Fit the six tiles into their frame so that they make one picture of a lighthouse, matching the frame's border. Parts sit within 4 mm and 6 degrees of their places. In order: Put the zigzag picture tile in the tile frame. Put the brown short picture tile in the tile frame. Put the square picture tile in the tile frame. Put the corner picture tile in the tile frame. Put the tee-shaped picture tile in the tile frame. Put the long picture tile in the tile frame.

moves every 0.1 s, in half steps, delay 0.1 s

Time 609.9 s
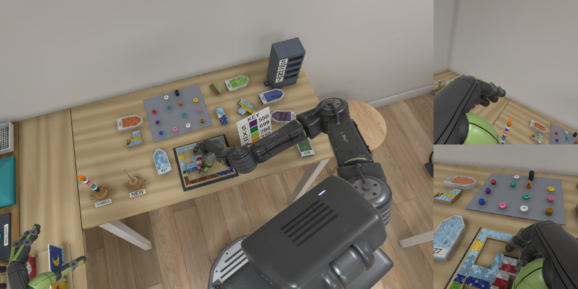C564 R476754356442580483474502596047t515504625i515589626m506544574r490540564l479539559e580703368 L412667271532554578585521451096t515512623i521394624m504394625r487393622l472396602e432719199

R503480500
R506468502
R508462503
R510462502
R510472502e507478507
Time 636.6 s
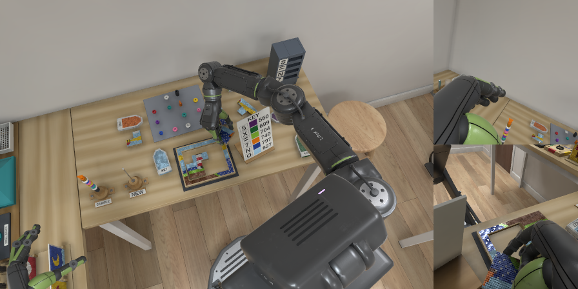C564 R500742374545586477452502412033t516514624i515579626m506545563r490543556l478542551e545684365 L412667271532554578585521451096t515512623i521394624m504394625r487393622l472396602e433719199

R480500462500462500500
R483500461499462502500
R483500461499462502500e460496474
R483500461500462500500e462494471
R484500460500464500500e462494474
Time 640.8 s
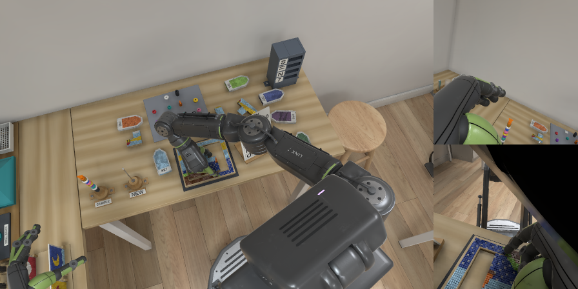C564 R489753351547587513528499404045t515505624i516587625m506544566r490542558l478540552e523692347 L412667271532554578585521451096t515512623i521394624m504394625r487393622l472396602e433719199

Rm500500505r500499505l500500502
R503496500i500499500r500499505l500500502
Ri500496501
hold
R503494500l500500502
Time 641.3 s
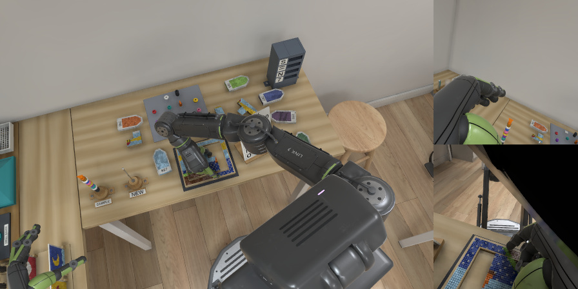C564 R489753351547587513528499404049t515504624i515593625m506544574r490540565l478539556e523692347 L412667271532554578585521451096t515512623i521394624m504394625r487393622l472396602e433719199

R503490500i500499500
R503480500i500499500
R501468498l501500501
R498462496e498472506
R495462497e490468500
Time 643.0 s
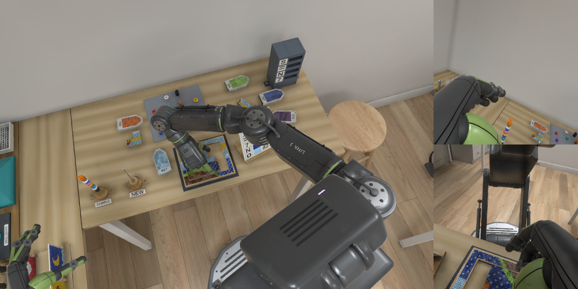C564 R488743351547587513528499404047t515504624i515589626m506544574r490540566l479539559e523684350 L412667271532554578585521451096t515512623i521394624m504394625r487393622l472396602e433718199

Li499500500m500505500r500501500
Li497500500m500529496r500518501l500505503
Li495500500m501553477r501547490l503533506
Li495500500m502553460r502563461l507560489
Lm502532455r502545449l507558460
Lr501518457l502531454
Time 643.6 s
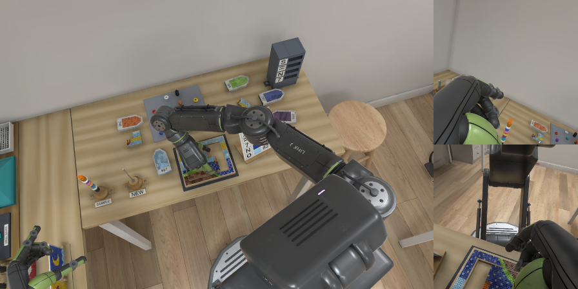C564 R488743351547587513528499404047t515504624i515589626m506544574r490540566l479539559e523684350 L412667271532554578585521451074t515512623i516395624m505451595r489452599l477444602e433718199

Lm500501489r501502480l501506469
Lm500501496l501499491
Lr500500498l501500498
Lr500500498l501500498
R504494498
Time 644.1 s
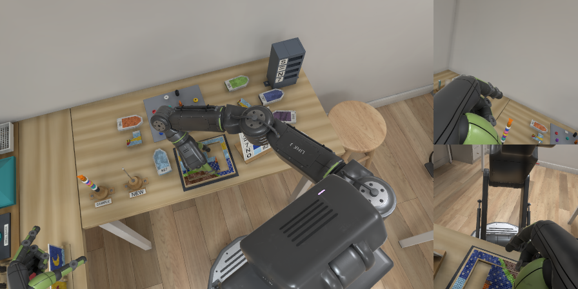C564 R488743351547587513528499404047t515504624i515589626m506544574r490540566l479539559e523684350 L412667271532554578585521451072t515512623i515395624m506457574r490460567l479462562e433718199

R507478497501506498500
R512460496501514498500
R522452493501524496500
R529452491500532493500
R529456491501536491500
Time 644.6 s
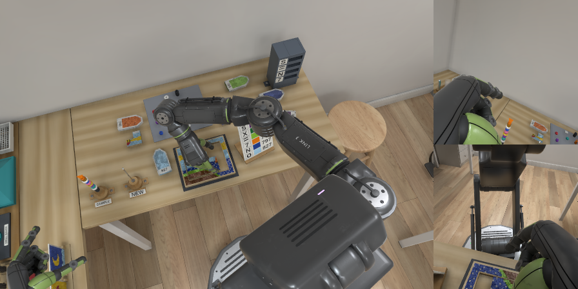C564 R491735349551586508515500401047t515504624i515589626m506544574r490540566l479539559e528681355 L412667271532554578585521451071t515512623i515395624m506457574r490460566l479461560e433718199

R527462492500536493500
R527464492500536493500e550484533
R529466493499536492500e550480530
R528470495497536493500
R527470497497536493500
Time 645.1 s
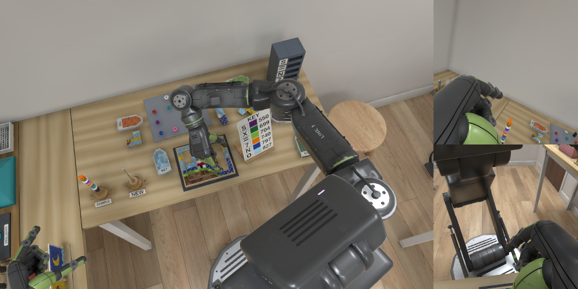C564 R497726347556582491485500401047t515504624i515589626m506544574r490540566l479539559e542676365 L412667271532554578585521451071t515512623i515395624m506457574r490460566l479461560e433719199

R526472498497536493500
R527472500497536493500
R527472500497536493500
R526472501496536495500e562486516
R526474501496536495500e563486515
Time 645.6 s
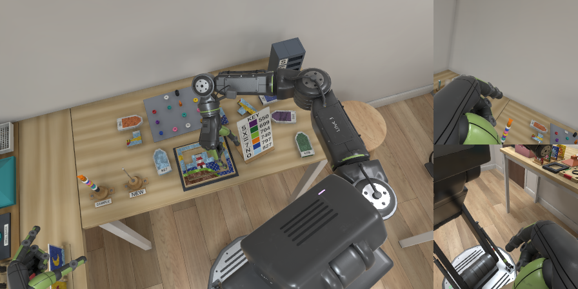C564 R504718345554578469450500413047t515504624i515589626m506544574r490540566l479539559e558674371 L412667271532554578585521451071t515512623i515395624m506457574r490460566l479461560e433719199

R525474503496536495500e565486509
R525476503496536495500
R525474506495536497500
R525474506495536497500
R524476507495536497500
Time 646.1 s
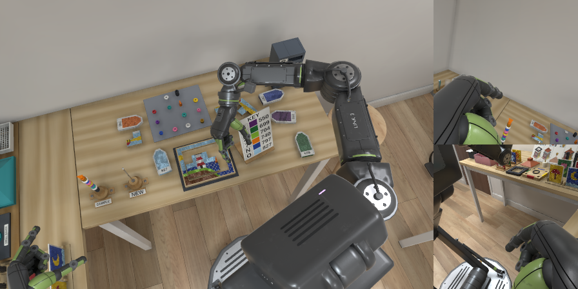C564 R510711346543574449424500435047t515504624i515589626m506544574r490540566l479539559e576671374 L412667271532554578585521451071t515512623i515395624m506457574r490460566l479461560e433719199

R524478507495536497500
R524476507495536497500e570486491
R525476510494536498500
R524478512496536499500
R523478509496536499500
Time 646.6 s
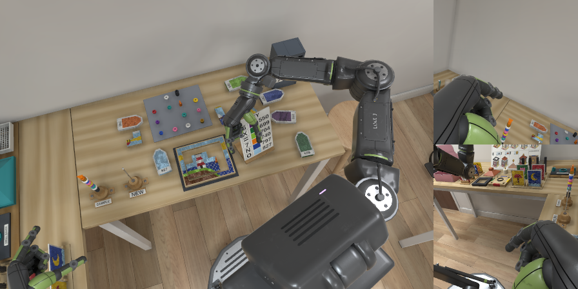C564 R515705347525570433407500464047t515504624i515589626m506544574r490540566l479539559e595668372 L412667271532554578585521451071t515512623i515395624m506457574r490460566l479461560e433719199

R523478509496536499500
R524478512496536499500
R522478513496536499500
R521478512496536499500
R521478512497536500500
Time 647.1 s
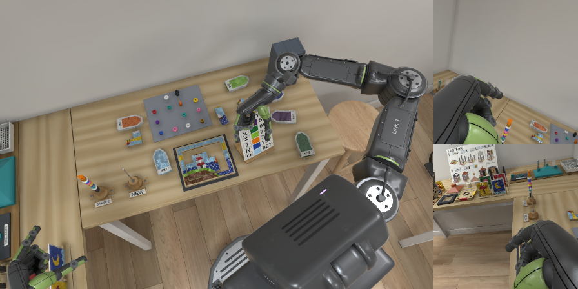C564 R520699350501567426400500498047t515504624i515589626m506544574r490540566l479539559e613668366 L412667271532554578585521451071t515512623i515395624m506457574r490460566l479461560e433719199

R520478514497536500500
R520480514497536500500
R520480514496536502500
R520478517496536502500
R520480517497536500500
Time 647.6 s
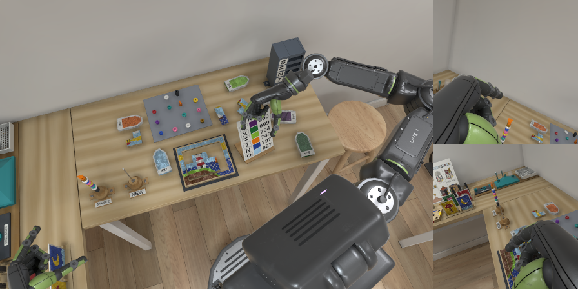C564 R524695354478565427404499528047t515504624i515589626m506544574r490540566l479539559e628669356 L412667271532554578585521451071t515512623i515395624m506457574r490460566l479461560e433719199

R517482517497536500500
R516482519497536500500
R516480519499536502500
R516480519499536502500
R513482519499536502500
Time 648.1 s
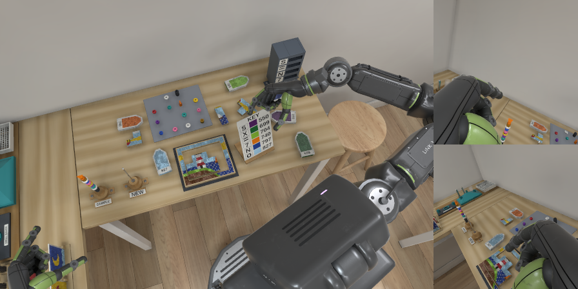C564 R528689360452563439421499562047t515504624i515589626m506544574r490540566l479539559e638672346 L412667271532554578585521451071t515512623i515395624m506457574r490460566l479461560e433719199

R512484521500536500500
R514484522500536500500
R513484524500536500500
R510484524498536499500e510510482
R510484524498538499500e506510487
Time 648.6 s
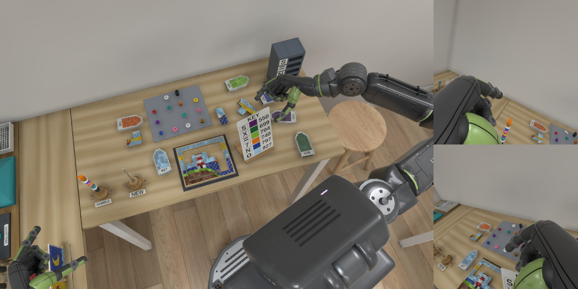C564 R531685366434562458446499584047t515504624i515589626m506544574r490540566l479539559e644674339 L412667271532554578585521451071t515512623i515395624m506457574r490460566l479461560e433719199

R510484527500538500500
R509484529500536500500
R509486529500536500500
R507484529500536500500
R505486531501536498500
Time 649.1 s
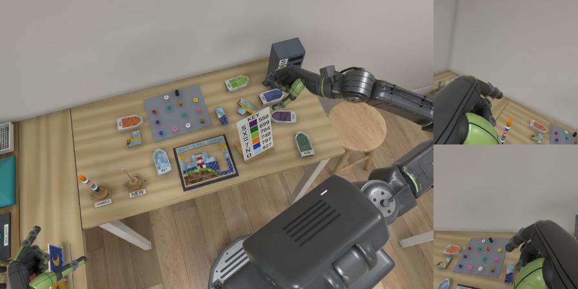C564 R533681375423562483478500598047t515504624i515589626m506544574r490540566l479539559e645675337 L412667271532554578585521451071t515512623i515395624m506457574r490460566l479461560e433719199

R504486532500538497500
R504486532500538497500
R503486534501536498500
R503488534501534498500
R503490527498528499500
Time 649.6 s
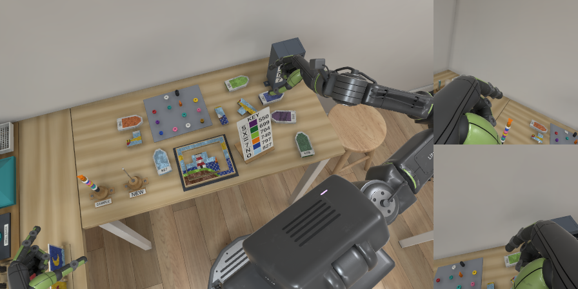C564 R534678385424564510512499599047t515504624i515589626m506544574r490540566l479539559e641671344 L412667271532554578585521451071t515512623i515395624m506457574r490460566l479461560e433719199

R503492517498518499500
R501496508500508500500
hold
hold
hold
hold
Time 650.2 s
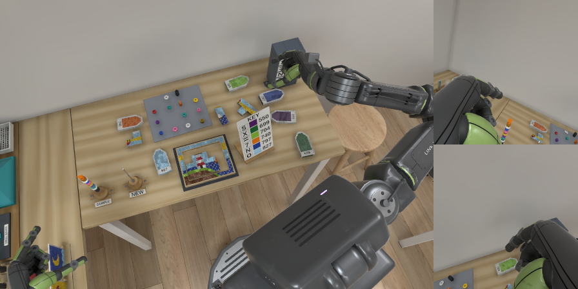C564 R535676388425564518524500597047t515504624i515589626m506544574r490540566l479539559e637669348 L412667271532554578585521451071t515512623i515395624m506457574r490460566l479461560e433719199

R498500499
R497502500
hold
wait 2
B500499498
B503496489
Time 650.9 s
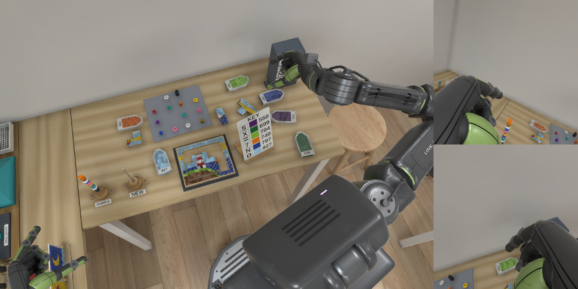C564 R535677388425564518524500597047t515504624i515589626m506544574r490540566l479539559e637669348 L412667271532554578585521451071t515512623i515395624m506457574r490460566l479461560e433719199

B508489474
B513482457
B516477444
B518474436
B519472434
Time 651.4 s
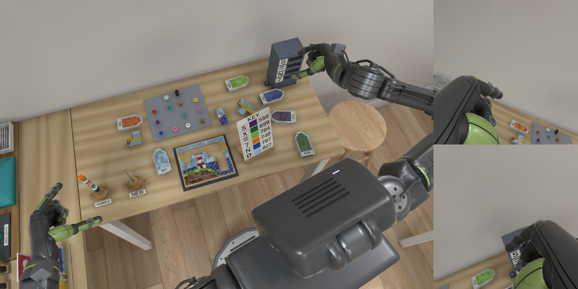C564 R557677397429564529537500593047t515504624i515589626m506544574r490540566l479539559e650669344 L419667298543554573577521439071t515512623i515395624m506457574r490460566l479461560e430718220

B518474438
B515478446
B511483459
B506490475
hold
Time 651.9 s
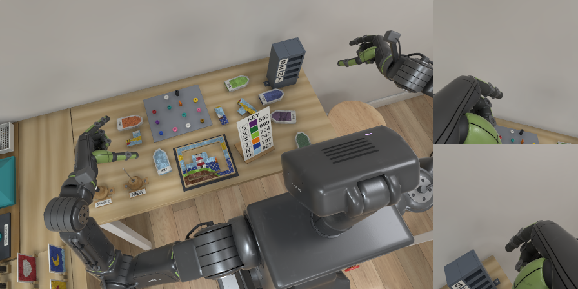C564 R590677405435564541554500584047t515504624i515589626m506544574r490540566l479539559e673669333 L436667334556554563564521426071t515512623i515395624m506457574r490460566l479461560e431719259

hold
hold
hold
hold
hold
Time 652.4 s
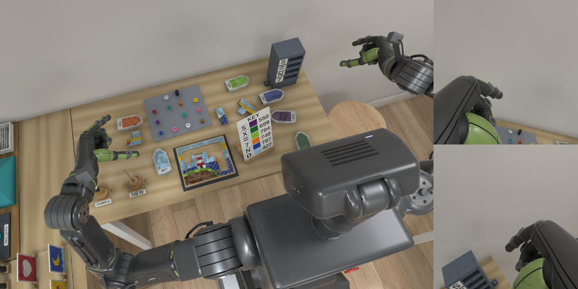C564 R591677404436564543555500583047t515504624i515589626m506544574r490540566l479539559e674669331 L436667335557553563563521425071t515512623i515395624m506457574r490460566l479461560e432719261

hold
hold
hold
hold
hold
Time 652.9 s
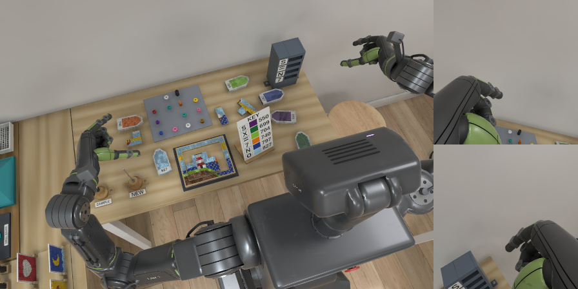C564 R592677404436564543555500583047t515504624i515589626m506544574r490540566l479539559e674669331 L436667336557554563563521425071t515512623i515395624m506457574r490460566l479461560e432719261

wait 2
L496502507498494499500t500495502i500510502
L492508514496486499500t500488502
L489526524493476496500t500489501i500509501
L485544533491468495500t500495500i500505500
L483558539489466495500t500498500i500504500
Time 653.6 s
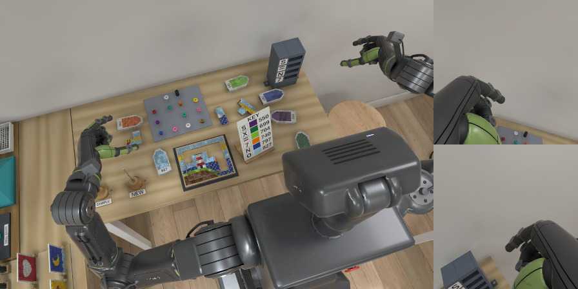C564 R592677404436564543555500583047t515504624i515589626m506544574r490540566l479539559e674669331 L435670339551555566570518431056t515502625i515405626m506457574r490460566l479461560e432719260

L480564542489466495500t500497500i500504500l500499499
L478570544489466495500t500484501i500515501m500500498r500500498l500500498
L478574544487468494500t500495500i500505500m500499500r500501500l500500499
L480578544486468496500t500502500i500496500m500500501r500500501
L479580546486468496500t500507499i500491499l500500501
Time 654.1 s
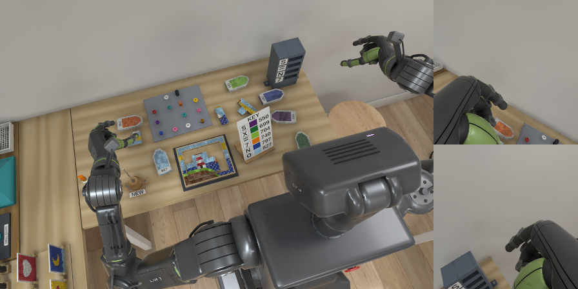C564 R592677404436564543555500583047t515504624i515589626m506544574r490540566l479539559e674669331 L428688351532560573589508455039t515491625i515417626m506457573r490460565l479461559e436723258

L477582546486468498500
L478582542486468498500
L481580538484468500500
L484578537484468500500
L484574535482468499500
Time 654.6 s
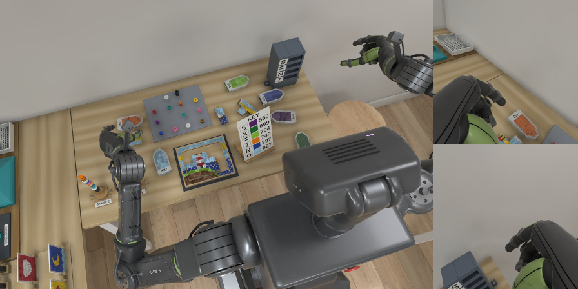C564 R592677404436564543555500583047t515504624i515589626m506544574r490540566l479539559e674669331 L422711362512570571598501482051t515498624i515408625m506457575r490460566l479461560e438727264

L485572531482470499500
L486570527482470499500
L489570524482470499500
L490572522480470499500e521510553
L492572521482474497500e520508549
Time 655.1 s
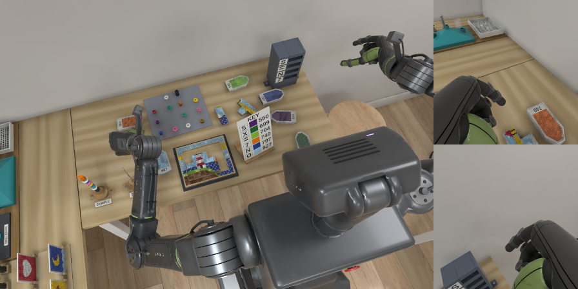C564 R592677404436564543555500583047t515504624i515589626m506544574r490540566l479539559e674669332 L418730370495580560600499508051t515498624i515408625m506457575r490460566l479461560e443731278

L494558515486480498500
L496542507492488498500
L498520501
hold
hold
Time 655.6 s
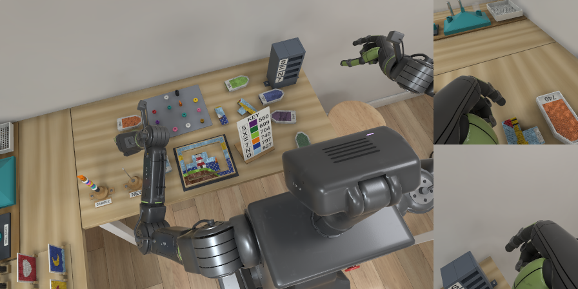C564 R592677405436564543555500583047t515504624i515589626m506544574r490540566l479539559e674669331 L416746374487587548596500527051t515498624i515408625m506457575r490460566l479461560e447733286

hold
L501498498
hold
L499498496
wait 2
L501496498
hold
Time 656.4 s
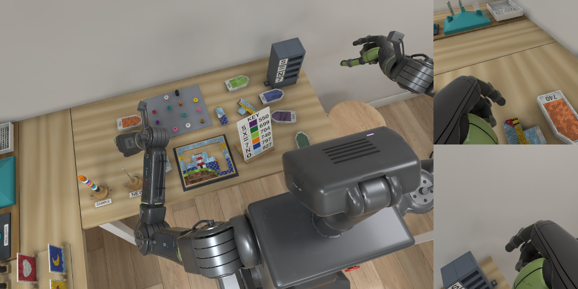C564 R592677404436564543555500583047t515504624i515589626m506544574r490540566l479539559e674669331 L416746373487587548596500526051t515498624i515408625m506457575r490460566l479461560e447733285

hold
L497514505
L492528512
L492536512500498500500
L494532509
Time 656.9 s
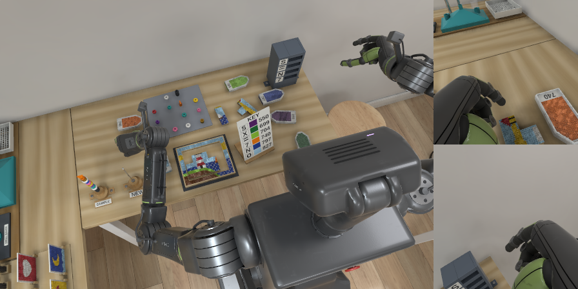C564 R592677404436564543555500583047t515504624i515589626m506544574r490540566l479539559e674669331 L415750375487587548596500526051t515498624i515408625m506457575r490460566l479461560e448734286

L498522501
L499510498
L501504498
hold
hold
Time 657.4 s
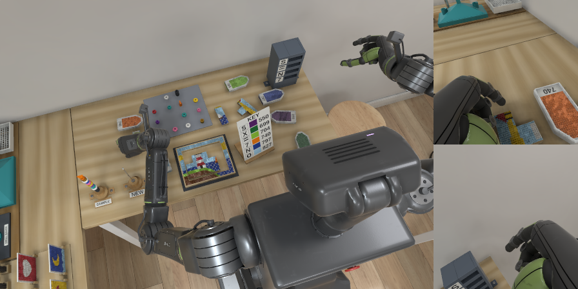C564 R592677404436564543555500583047t515504624i515589626m506544574r490540566l479539559e674669331 L415755376486587548596500527051t515498624i515408625m506457575r490460566l479461560e449735286

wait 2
L499502498
L499504498
L501506498
L501504498
L501504498
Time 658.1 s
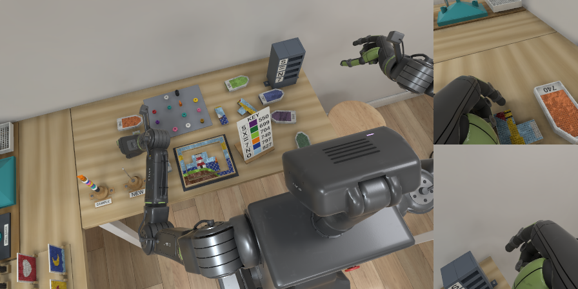C564 R592677405436564543555500583047t515504624i515589626m506544574r490540566l479539559e674669331 L415756376487587548596500527051t515498624i515408625m506457575r490460566l479461560e450735286

L501504498
L501504498
L499504498
L498504499
L500504500
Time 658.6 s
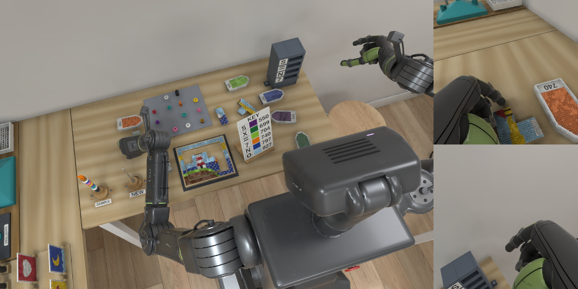C564 R592677405436564543555500583047t515504624i515589626m506544574r490540566l479539559e674669331 L415757376487587548596500527051t515498624i515408625m506457575r490460566l479461560e450736285

L501498498
hold
hold
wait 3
L500496500
L500492500
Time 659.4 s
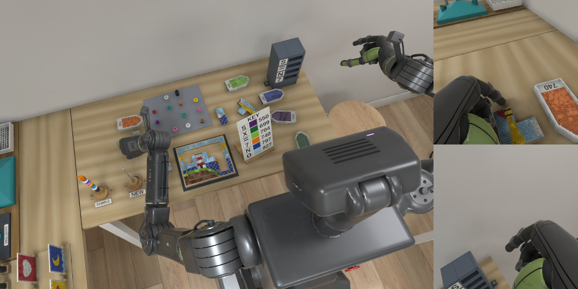C564 R592677405436564543555500583047t515504624i515589626m506544574r490540566l479539559e674669331 L415757376486587548596500527051t516498624i515408625m506457575r490460566l479461560e450736285

hold
L499496498
hold
hold
Lt500494500i500507500
Lt500488500i500513500
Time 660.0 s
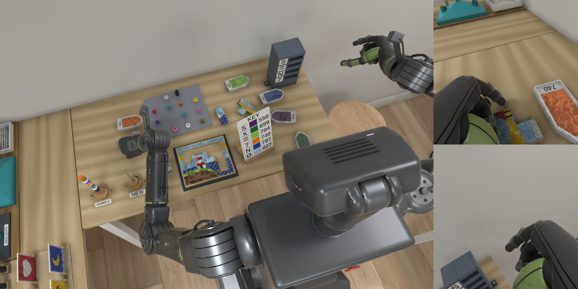C564 R592677405436564543555500583047t515504624i515589626m506544574r490540566l479539559e674669331 L414756376487587548596500527051t516498624i515408625m506457575r490460566l479461560e450736286

Lt500488500i500513500
Lt500489500i500511500
Lt500497500i500505500
Lt500499500i500503500m500500499r500500499
Lt500494499i501507499m500500497r500500497l501499498
Lt500491499i501509499
Lm500500497r500500497l501500497
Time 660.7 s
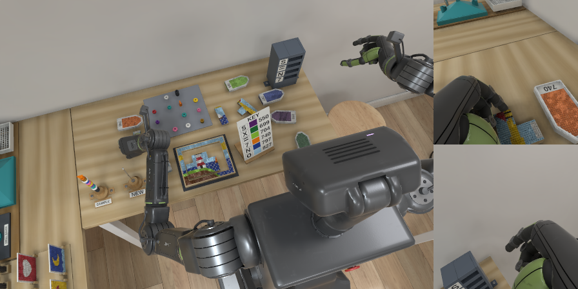C564 R592677405436564543555500583047t515504624i515589626m506544574r490540566l479539559e674669331 L414756376486587548596500527034t515488624i515422625m506457573r490460565l479461559e450736286

Lt501489499i501511499m500500497r500500497l501500497
Lm500500497r500500497
Lm500500497r500500497l500500498
Lm500500497r500500497l500500498
L501496498
L507480498499506502500m500500497r500499497l500499498
